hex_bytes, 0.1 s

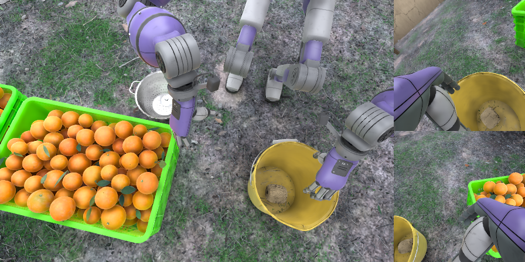R 27 558 197, 58 82 2, -58 42 -70, 88, tips 15 -4 125, 21 99 125, 4 98 126, -13 98 122. L 332 649 103, 7 99 12, 31 -13 94, 89, tips 15 5 124, 21 -99 126, 4 -99 125, -13 -100 122. Camera 1029, 1 94 33, 100 -1 0

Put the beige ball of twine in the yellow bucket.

done
